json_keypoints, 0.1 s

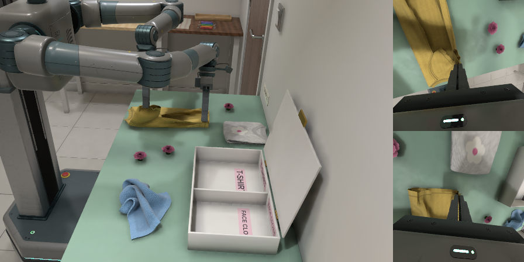R 664 -53 42, 0 -35 -94, 0 -94 35, 4. L 435 -63 96, 0 -25 -97, 1 -97 25, 2. Base. Camera 659 -1222 723, -2 84 -54, 100 4 4
{"right": {"points": [664.8, -11.3, 154.8, 664.5, -41.6, 38.1, 664.5, -64.0, 46.4]}, "left": {"points": [435.9, -33.0, 211.7, 435.5, -73.7, 98.3, 435.4, -52.5, 92.8]}, "base": [0.0, 0.0, 0.000]}

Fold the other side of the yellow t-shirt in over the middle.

{"right": {"points": [664.1, 8.1, 151.4, 664.3, -31.4, 37.5, 664.3, -52.7, 47.3]}, "left": {"points": [436.1, 4.3, 207.8, 435.2, -41.7, 96.6, 435.0, -22.7, 90.5]}}
